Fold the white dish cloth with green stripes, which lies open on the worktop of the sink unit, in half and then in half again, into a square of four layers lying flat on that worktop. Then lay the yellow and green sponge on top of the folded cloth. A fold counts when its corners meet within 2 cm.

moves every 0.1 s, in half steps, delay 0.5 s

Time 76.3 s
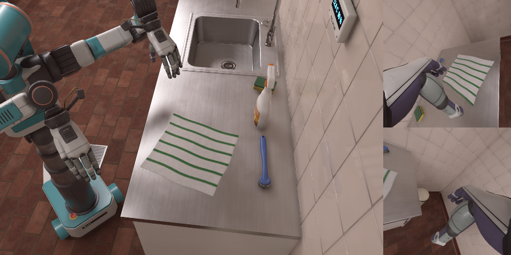C551 R423693371500600500563500422093t515490622i521603619m504605623r487605619l472601598e337660349 L471690469500600500437500578093t515510622i521397619m504395623r487394619l472398598e438700543

hold
R498492500 L498494500e506500492
R498478502e498480502 L498478502e516500482
R498460502e498464504 L498460502e520490476
R500452502e498456506 L498452500e520478476
R500452500e498456506 L500452500e518474478
R500462500e498462504 L500460500e514478480
R500476500e498472500 L500474498e512490480
R500492500 Le510504482
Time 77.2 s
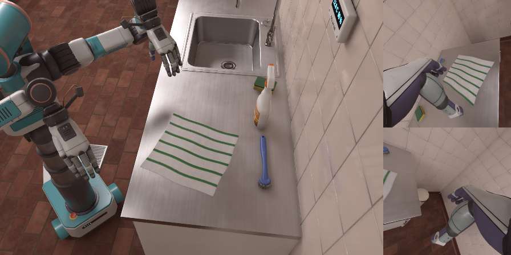C551 R423688371500600500563500422093t515490622i521603619m504605623r487605619l472601598e337656349 L471686470500600500437500578093t515510622i521397619m504395623r487394619l472399598e441699540

hold
hold
hold
hold
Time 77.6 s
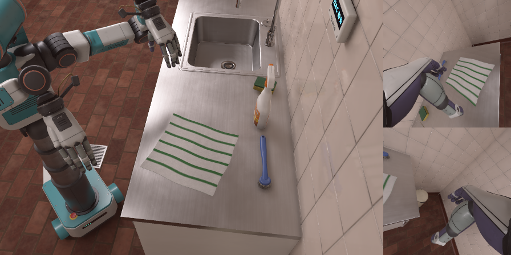C551 R423679371500600500563500422093t515490622i521603619m504605623r487605619l472601598e336648350 L471677469500600500437500578093t515510622i521397619m504395623r487394619l472399598e444695535

hold
Li501500500r500504501
Lm501500500r500527503l501512505
Li502500500m502500500r501555491l504538505
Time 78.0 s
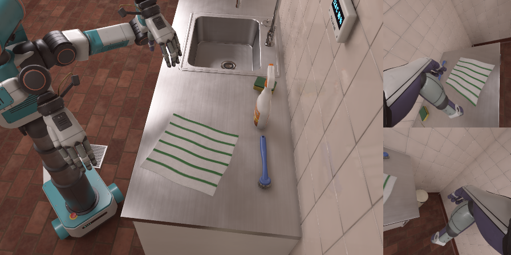C551 R424680371500600500563500422093t515490622i521603619m504605623r487605619l472601598e336647350 L471677469500600500437500578093t515510622i521397619m504395623r487394619l472399598e445696534

Lr503561468l508559489
L500500500r504545457l509553470
Lr502519472l506530471
Lr501506486l504509484
Lr500501495l502502495
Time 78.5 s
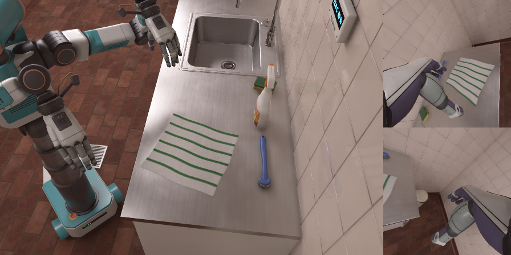C551 R424680371500600500563500422093t515490622i521603619m504605623r487605619l472601598e336647350 L471677469500600500437500578093t515510622i522397619m505395623r487412622l472406602e445696534

Lr501501496l502501497
Ri501500500r500496501
Rm501500500r500473503l501488505 Ll501501498
Ri502500500m502500500r501446490l504462505 Ll501500498
